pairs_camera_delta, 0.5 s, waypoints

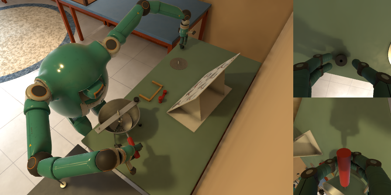R -44 237 883, 38 12 92, -72 66 22, 9, tips 0 -11 145, 12 11 147, -12 19 147. L 272 -398 1506, 5 64 77, -40 72 -57, 41, tips 0 30 146, 12 -29 147, -12 -28 147. Base. Camera 967, -2 -62 -78

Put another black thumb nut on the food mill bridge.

R: position x=-1 y=-1 z=-1 grip=-9 thumb thumb_x=+0 thumb_y=+4 thumb_z=-2 index index_x=+0 index_y=-4 index_z=-2 middle middle_x=+0 middle_y=-6 middle_z=-2 | L: position x=+0 y=+8 z=+11 rotation rx=+0.6 ry=-0.7 rz=+0.6 grip=-15 thumb thumb_x=+0 thumb_y=-8 thumb_z=+0 index index_x=+0 index_y=+8 index_z=+0 middle middle_x=+0 middle_y=+8 middle_z=+0 | base forward=+0 left=+0 turn_left=+0.0
